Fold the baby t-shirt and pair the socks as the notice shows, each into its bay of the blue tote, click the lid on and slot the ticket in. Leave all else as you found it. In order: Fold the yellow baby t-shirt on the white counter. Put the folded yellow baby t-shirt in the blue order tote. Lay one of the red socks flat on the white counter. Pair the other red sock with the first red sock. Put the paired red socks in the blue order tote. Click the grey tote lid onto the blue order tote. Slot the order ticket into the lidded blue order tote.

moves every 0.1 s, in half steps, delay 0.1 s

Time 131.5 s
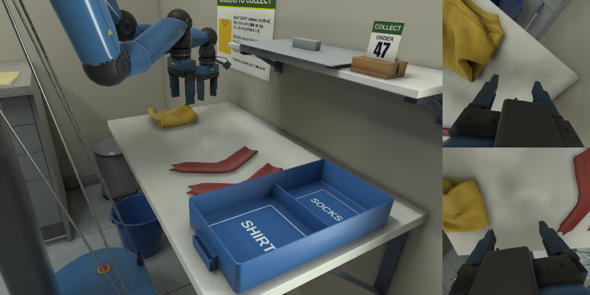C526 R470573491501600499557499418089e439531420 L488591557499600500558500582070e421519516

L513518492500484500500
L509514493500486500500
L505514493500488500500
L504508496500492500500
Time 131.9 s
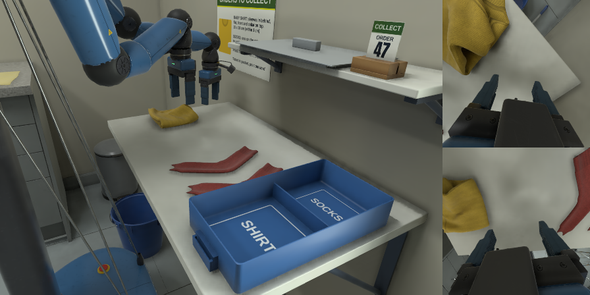C526 R470573491501600499557499418089e439531420 L491595555499600500548500588070e424517516

hold
hold
hold
L496500500500504500490
L492500501500508498475
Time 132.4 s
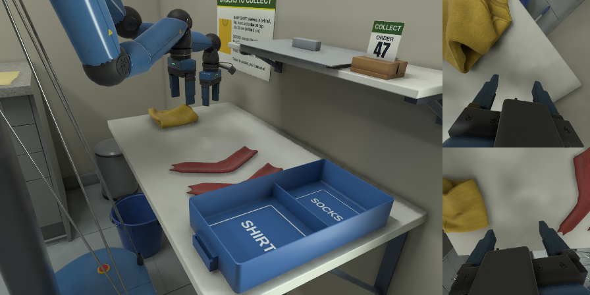C526 R470573491500600499557499418089e439531420 L491596555499600500546500589070e425516516

L488500501500512498500
L488498501500514500460
L486500502500514500460
L486498502500514500460
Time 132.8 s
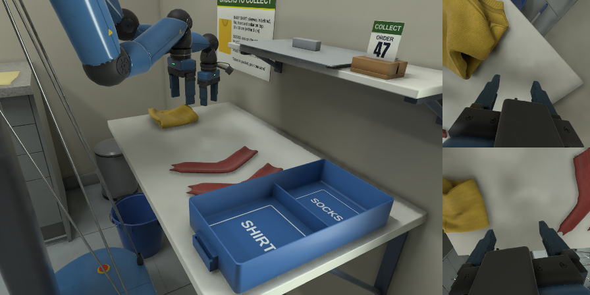C526 R470573491500600499557499418089e439531420 L489596555500600500553500585057e422518515

L486500502500512500470
L486500502500512500477
L488500501500512500500
L492498501500510500500
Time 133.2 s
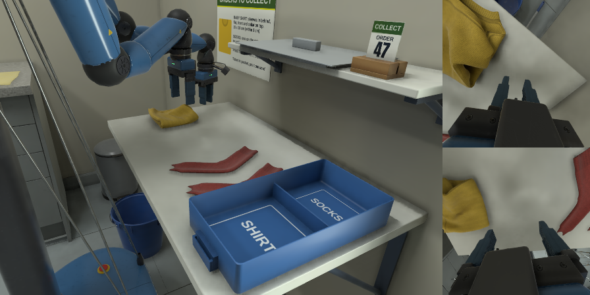C526 R470573491500600499557499418089e439531420 L486596556500600500561500579030e419520515

L494500501
L498500500
hold
hold
hold
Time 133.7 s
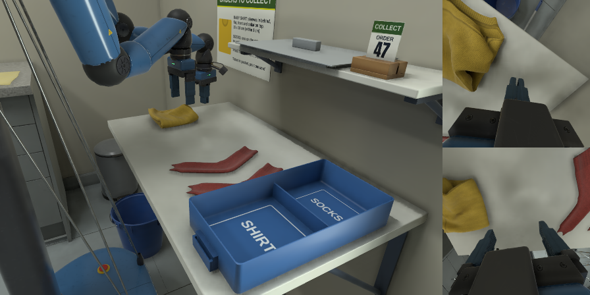C526 R470573491500600499557499418089e439531420 L485596556500600500564500577003e418521514

hold
L496494498500504500506
L489488495500510500513
L485486494498512500500
L485484494500514500522
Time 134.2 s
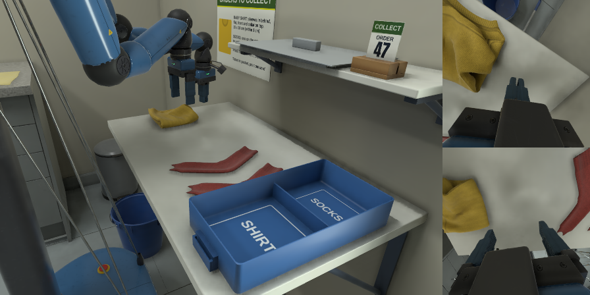C526 R470573491500600499557499418089e439531420 L483594555500600500568500573003e417522514

L483486492500516500500
L483488492500516500519
L479490492500516500500
L477492491500518500503
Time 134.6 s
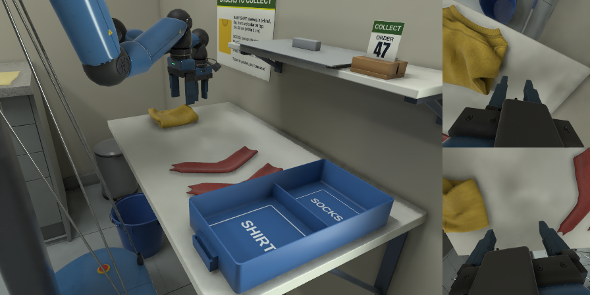C526 R470573491500600499557499418089e439531420 L480591554501600500576499565035e413525511

L474498487498516502500
L472502487498516502500
L470504485500516500500
L470506485500514500500
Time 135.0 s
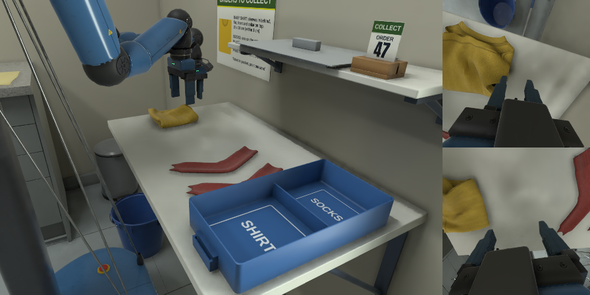C526 R470573491500600499557499418089e439531420 L474591551500600500584500554038e408528509

L474508487500512500500
L483510492500510500500
L493512495500508500500
L498514498
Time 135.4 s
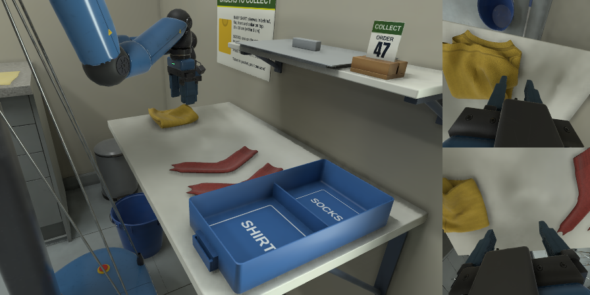C526 R470573491501600499557499418089e439531420 L469593549500600500588500547038e402530505

L498518500500502500500
L498520500500502500500
L500520498500502500500
L500520498500502500500
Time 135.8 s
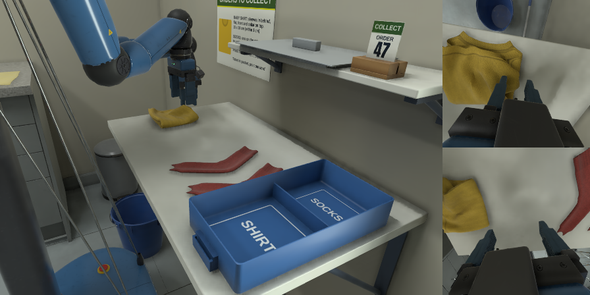C526 R470573491500600499557499418089e439531420 L469597549500600500589500545038e402530505

L500518500500502500500
L500516500500502500500
L500510500
hold
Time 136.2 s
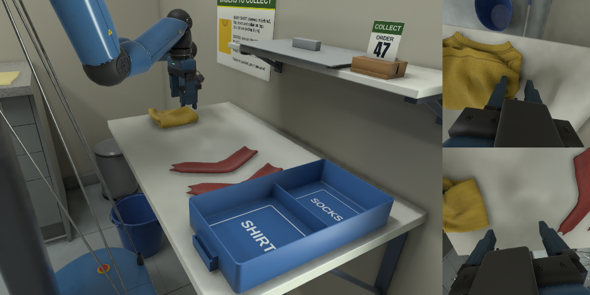C526 R470573491500600499557499418089e439531420 L469601549500600500590500544038e403530506

hold
hold
L498500498500500500494
hold
hold
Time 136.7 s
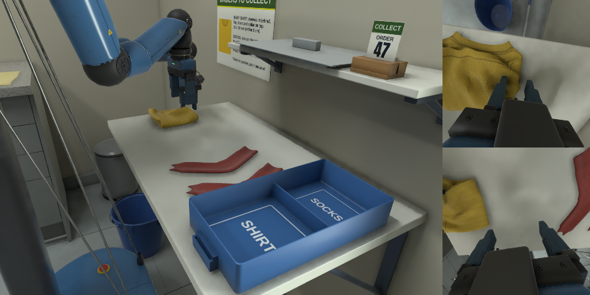C526 R470573491500600499557499418089e439531420 L469601548500600500590500544038e403530506

hold
hold
hold
L500498500500500500493
hold
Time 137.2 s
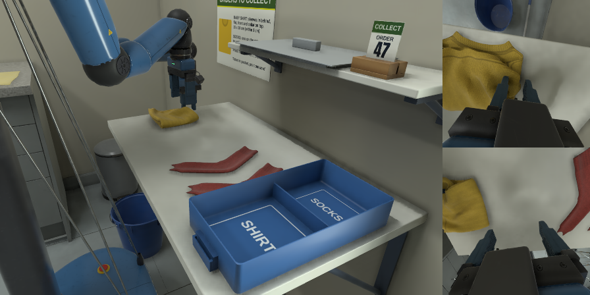C526 R470573491500600499557499418089e439531420 L469601548500600500590500544032e403530506

hold
hold
L500500500500500500494
hold
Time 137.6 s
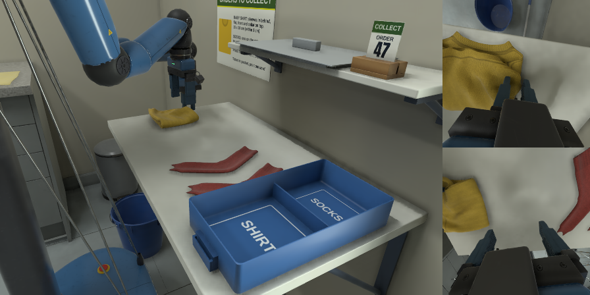C526 R470573491500600499557499418089e439531420 L469601549500600500590500544019e403530506

hold
hold
L500500500500500500493
hold
hold
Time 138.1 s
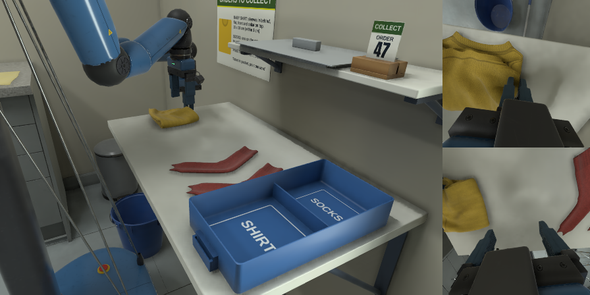C526 R470573491500600499557499418089e439531420 L469601549500600500590500544012e403530506

hold
L500498500500500500496
hold
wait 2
L500500500500500500495
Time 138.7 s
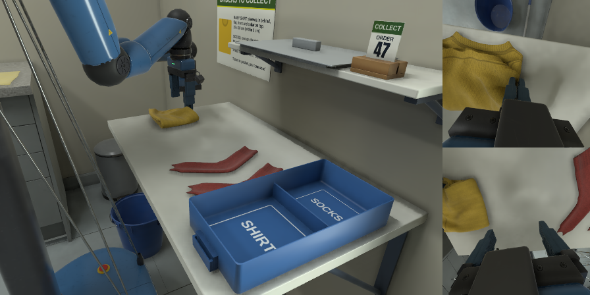C526 R470573491500600499557499418089e439531420 L469601549500600500590500544006e403530506

hold
hold
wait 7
L500496502
L501494506498500500500
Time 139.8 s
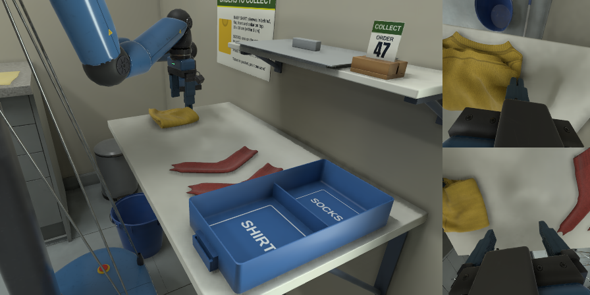C526 R470573491500600499557499418089e439531420 L469601549500600500590500544002e403530506

L501492508
L501490508498500500500
L501490508496500498500
L499490508
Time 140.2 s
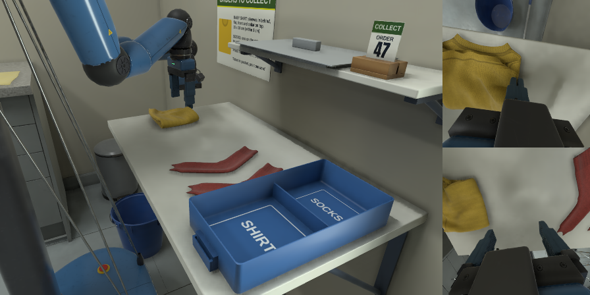C526 R470573491500600499557499418089e439531420 L469600550500600498590501544002e404529507

L499492510496500500500
L499492510496500500500
L497494508496500500500
L497496508496500500500
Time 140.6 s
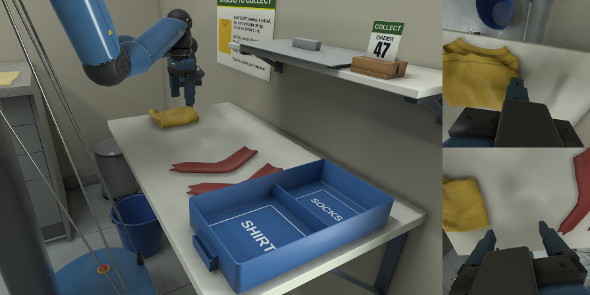C526 R470573491500600499557499418089e439531420 L469598552500600495590502544002e405529509

L495498511494500501500
L495500511494500501500
L495500509494500501500
L495500507492500499500
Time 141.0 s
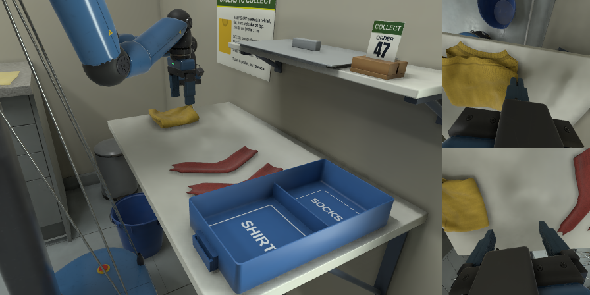C526 R470573491500600499557499418089e439531420 L468597554500600491590504544002e406528511

L493500509492500499500
L493500509494500501500
L493502507494500501500
L493504507494500501500
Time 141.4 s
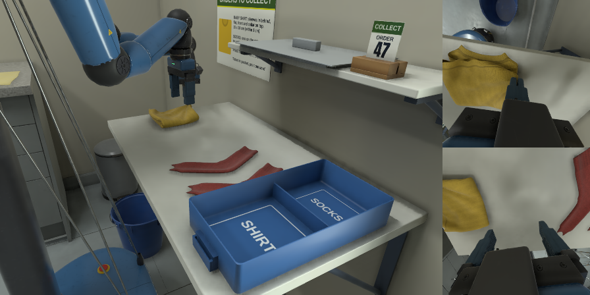C526 R470573491500600499557499418089e439531420 L467598556500599486590506543002e407526514

L495504507494500501500
L495504507494500501500
L494504505496500500500
L494504503496500500500
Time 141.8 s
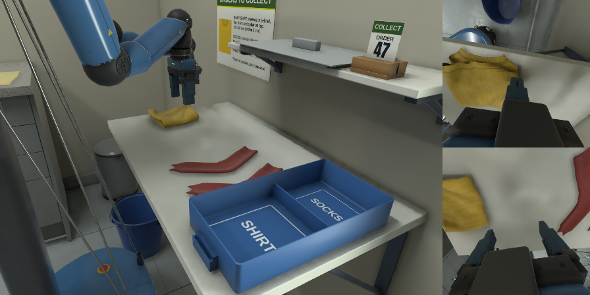C526 R470573491500600499557499418089e439531420 L466599558499598481590509543002e408525517

L496502502
hold
L500498500
hold
hold
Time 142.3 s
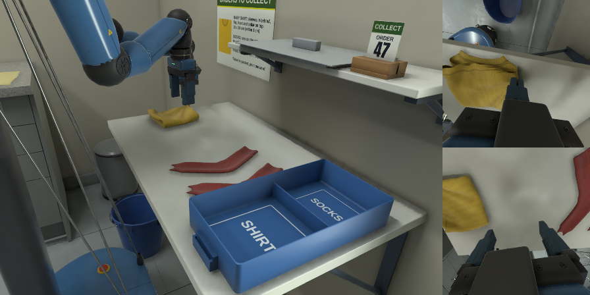C526 R470573491500600499557499418089e439531420 L465599558499598479590510543002e408525518

L498500498
L496502498
L496502498
L498502498500500500514
L498500498500500500507
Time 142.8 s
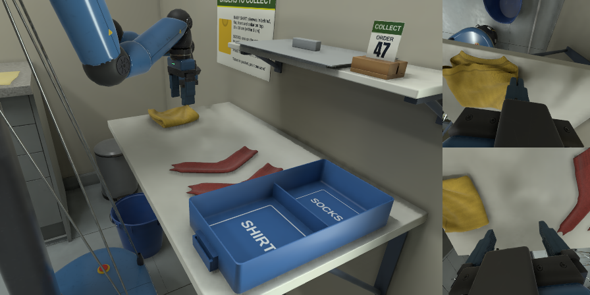C526 R470573491500600499557499418089e439531420 L464600558499598479590510543002e408525517

hold
hold
hold
hold
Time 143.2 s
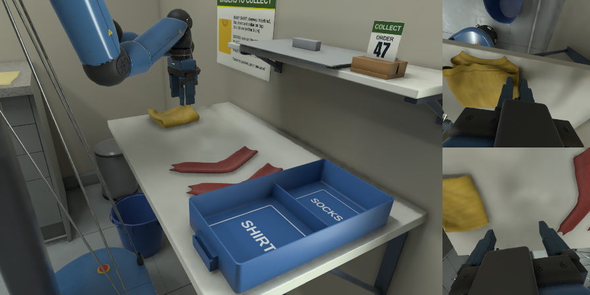C526 R470573491500600499557499418089e439531420 L464600558499598479590510543016e407525517

L500498500500500500508
hold
hold
hold
hold
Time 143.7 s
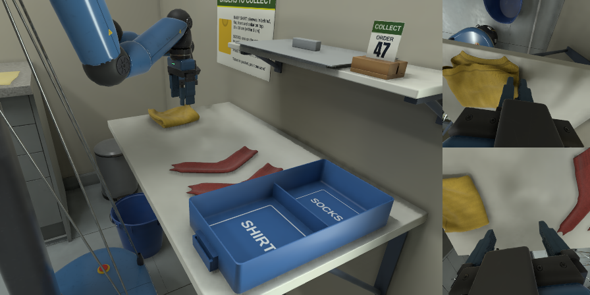C526 R470573491500600499557499418089e439531420 L464599558499598479590510543016e407525517

L500492500504500500500
L498486498508498499505
L498480498510498499500
L498476498510498501503
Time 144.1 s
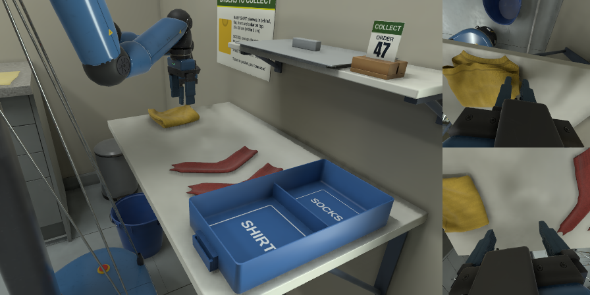C526 R470573491500600499557499418089e439531420 L464598558500598482590508544021e406526515

L496478496508498501500
L494482497508498499503
L491492493508498499500
L488498487506498501500
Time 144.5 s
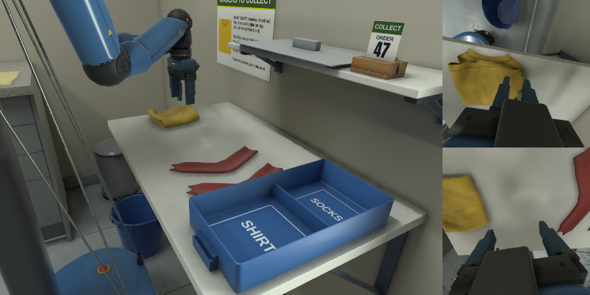C526 R470573491500600499557499418089e439531420 L463593557500599489589505545027e403528512

L482500480504498502500
L477500474506498499505
L472502469506498499500
L472502467506498499503
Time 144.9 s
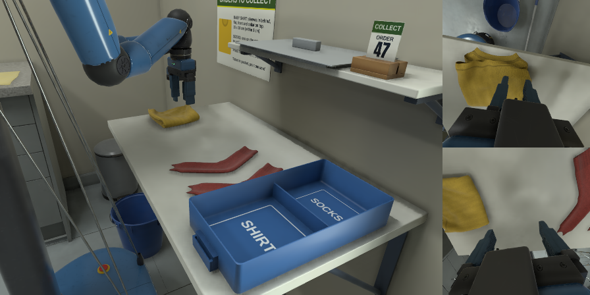C526 R470573491500600499557499418089e439531420 L459593553500600494588503547032e398531506

L474502469504498502500
L477502472504496502503
L481502478506496499500
L488502485506498499500
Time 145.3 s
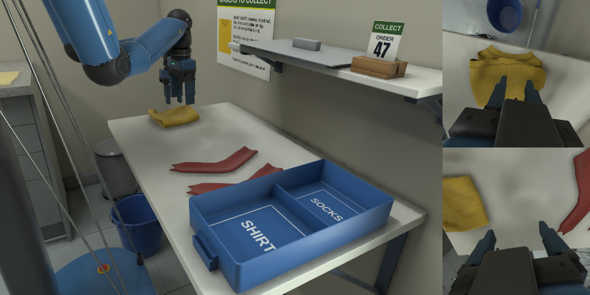C526 R470573491500600499557499418089e439531420 L454594547500600498587501549038e391534499

L493504491
L495506494
L496508496
L498512498
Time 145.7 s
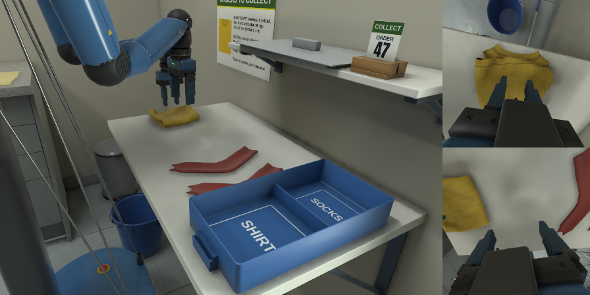C526 R470573491500600499557499418089e439531420 L452595544500600500587500550038e387534497

L498516498
L498516498
L498518498
L500520498
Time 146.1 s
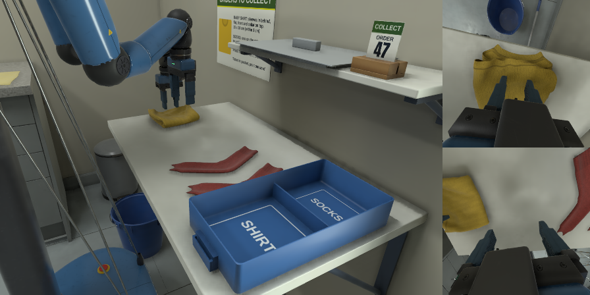C526 R470573491500600499557499418089e439531420 L451598544500600500587500550038e387535496

L500522498
L500522500
L500512500
hold
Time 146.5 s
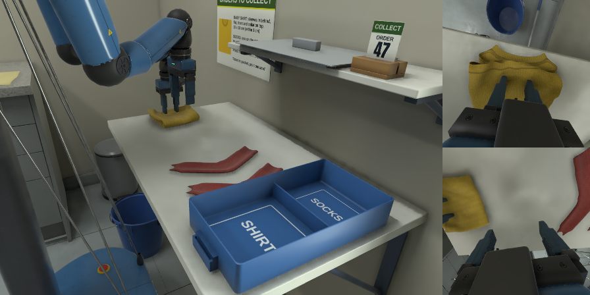C526 R470573491500600499557499418089e439531420 L451603544500600500587500550038e387535496

hold
L500500500500500500496
hold
L500500500500500500496
hold
L500500500500500500497
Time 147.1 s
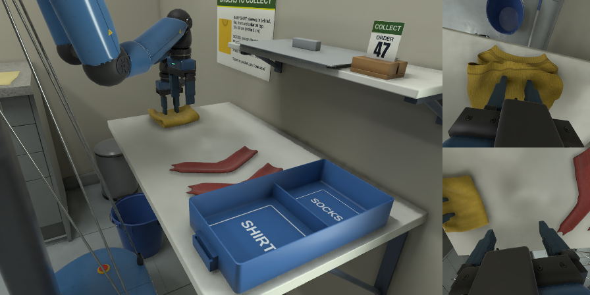C526 R470573491500600499557499418089e439531420 L451603544500600500587500550035e387535497

L500498500500500500490
L500498500500500500490
L498500500500500500490
L498500500500500500505
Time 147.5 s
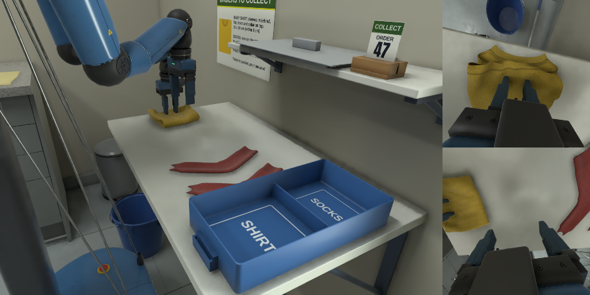C526 R470573491500600499557499418089e439531420 L451603544500600500587500550024e387535497

L500500498500500500510
hold
hold
L500498500500500500494
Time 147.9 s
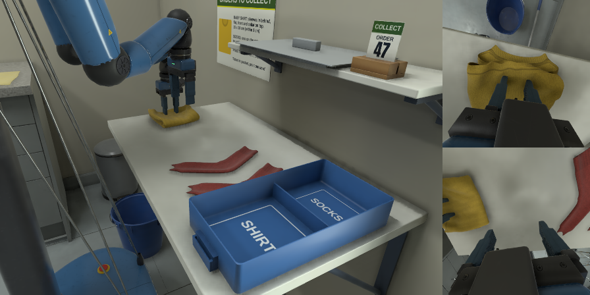C526 R470573491500600499557499418089e439531420 L451603544500600500587500550035e387535496

hold
hold
L500500500
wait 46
L500500500500500500496
hold
L500500500500500500496
hold
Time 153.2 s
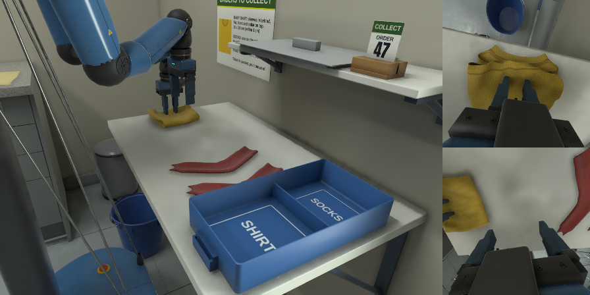C526 R470573491500600499557499418089e439531420 L451603544500600500587500550030e387535496

hold
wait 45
L500498500500500500495
hold
hold
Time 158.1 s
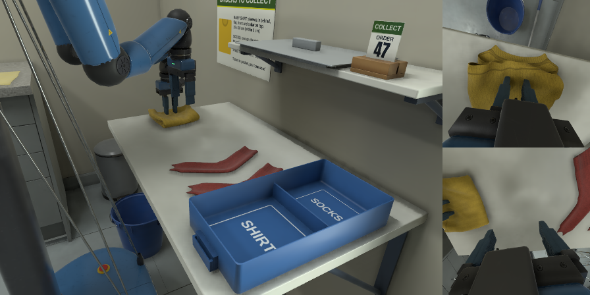C526 R470573491500600499557499418089e439531420 L451603544500600500587500550025e387535496

hold
L500500500500500500496
hold
hold
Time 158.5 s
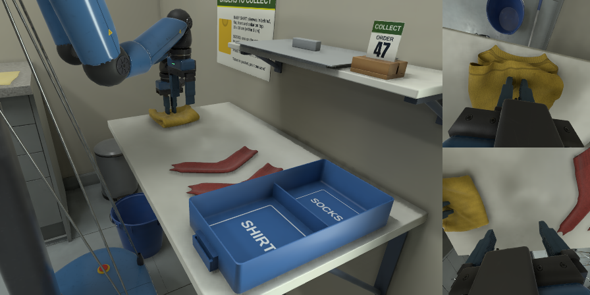C526 R470573491500600499557499418089e439531420 L451603544500600500587500550017e387535497

hold
L500500500500500500496
hold
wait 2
L498498500500500500497
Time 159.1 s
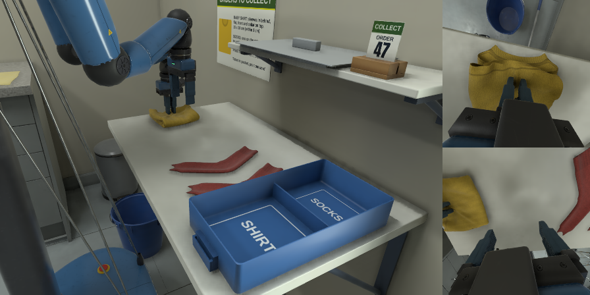C526 R470573491500600499557499418089e439531420 L451603544500600500587500550013e387535497

L498498500500500500497
L500500500500500500497
hold
L500500500500500500506
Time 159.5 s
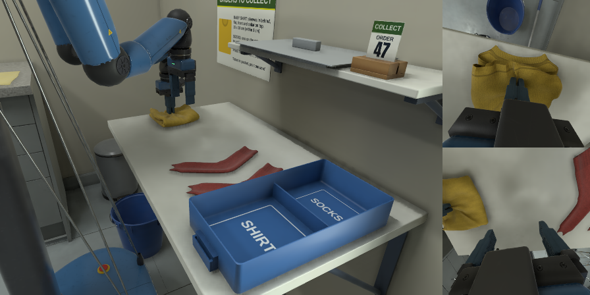C526 R470573491500600499557499418089e439531420 L451603544500600500587500550003e387535497

hold
hold
hold
L500500500500500500497
hold
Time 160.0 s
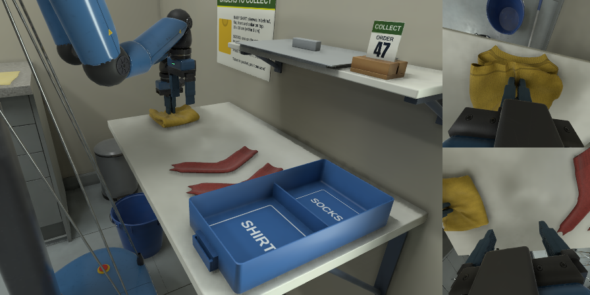C526 R470573491500600499557499418089e439531420 L451603544500600500587500550009e387535497

hold
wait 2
L500498498500500500504
L500498498500500500495
hold
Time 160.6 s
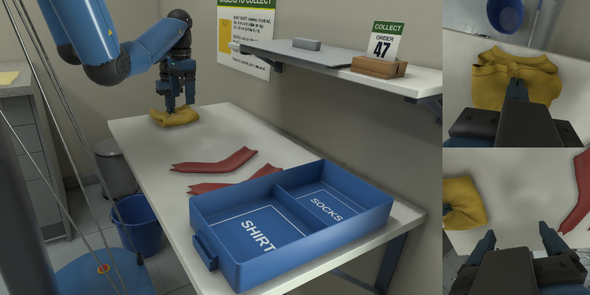C526 R470573491500600499557499418089e439531420 L451603544500600500587500550003e387535497

hold
hold
hold
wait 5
L500494502
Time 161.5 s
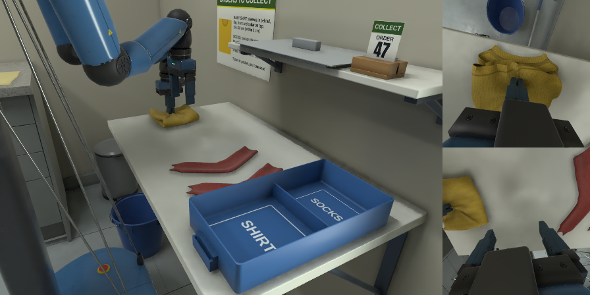C526 R470573491500600499557499418089e439531420 L451603544500600500587500550002e387535496

L500490502
L500486502
L498486502
L498486502
